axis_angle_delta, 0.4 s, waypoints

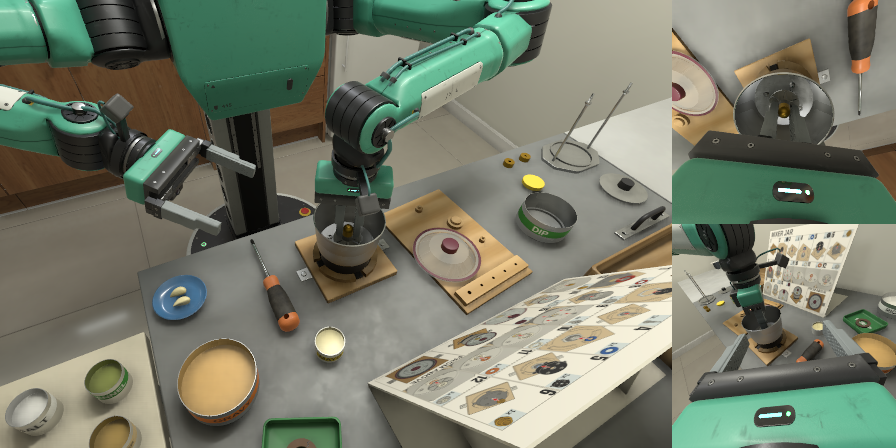R 507 -168 183, 63 73 -26, 76 -65 0, 110. L 559 2 88, 0 0 -100, -51 -86 0, 17. Base. Camera 906 -230 550, -58 35 -74, 46 89 6

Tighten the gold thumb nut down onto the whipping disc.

right position: 0.0 0.0 0.0
left position: 0.0 0.0 0.0; rotation: 0.00 0.02 -1.00 13.0; gripper: 0.0
